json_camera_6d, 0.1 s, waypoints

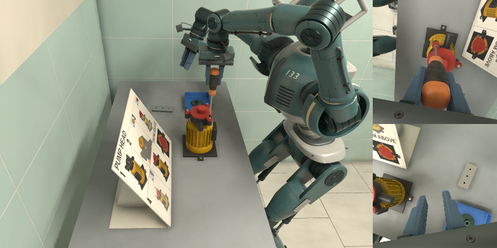R -6 -250 1230, -38 86 35, -53 -51 68, 24. L 93 -149 999, -4 76 65, -100 -2 -3, 29. Base. Camera 808, 3 -80 -59
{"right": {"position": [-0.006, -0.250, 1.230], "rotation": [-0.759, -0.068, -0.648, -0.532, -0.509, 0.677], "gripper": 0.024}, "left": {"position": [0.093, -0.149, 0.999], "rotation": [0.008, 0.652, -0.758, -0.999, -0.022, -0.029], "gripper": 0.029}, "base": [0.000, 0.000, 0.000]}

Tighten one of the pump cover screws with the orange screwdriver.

{"right": {"position": [-0.006, -0.250, 1.230], "rotation": [-0.752, -0.061, -0.657, -0.543, -0.509, 0.668], "gripper": 0.024}, "left": {"position": [0.092, -0.145, 1.001], "rotation": [-0.306, 0.621, -0.722, -0.952, -0.201, 0.231], "gripper": 0.000}, "base": [0.001, 0.000, 0.000]}
